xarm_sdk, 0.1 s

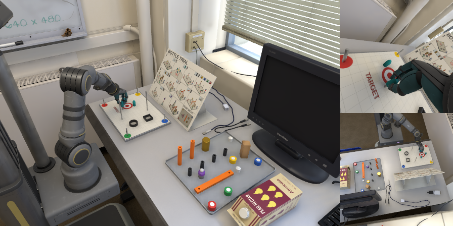R 383 327 792, 0 0 -100, 91 40 0, 9, tips 13 29 104, 20 50 105, 5 50 105. Base. Camera 16 -747 1541, 43 68 -60, 84 -54 -1
arm.set_servo_cartesian([383.3, 327.0, 792.2, 179.9, 0.1, 113.8])
arm.set_gripper_position(93)
arm.move_thumb(12.7, 28.8, 104.3)
arm.move_index(20.2, 50.1, 105.1)
arm.move_middle(5.0, 50.2, 105.5)
base.move(0.0, 0.0, 0.0)

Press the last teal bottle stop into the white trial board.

arm.set_servo_cartesian([383.2, 325.5, 787.7, 179.9, 0.1, 113.8])
arm.set_gripper_position(0)
arm.move_thumb(13.7, 36.7, 101.3)
arm.move_index(19.2, 45.1, 103.1)
arm.move_middle(5.0, 46.2, 103.5)
base.move(0.2, 0.0, 0.0)
